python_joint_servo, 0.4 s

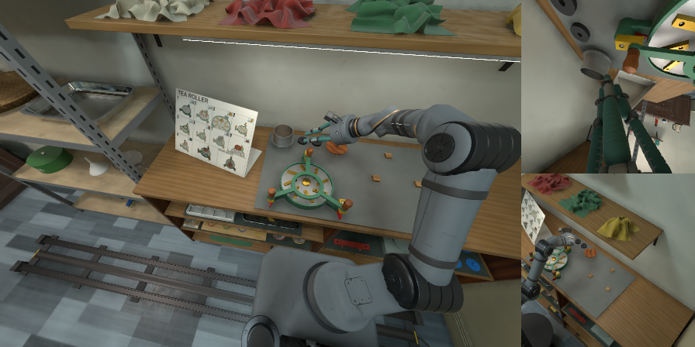R joints 72 -78 31 94 51 46 1, 616 79 154, 40 62 -67, -63 -35 -70, 20. Torso joints 690. Base. Camera 12 182 674, 58 11 -81, 18 -98 0
arm.servo_j([1.253, -1.367, 0.540, 1.632, 0.896, 0.806, 0.026])
arm.gripper.move(0.020)
torso.move(0.690)
base.move(0.000, 0.000, 0.000)

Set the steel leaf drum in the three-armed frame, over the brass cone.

arm.servo_j([0.819, -1.093, 0.457, 1.576, 0.299, 0.816, 0.830])
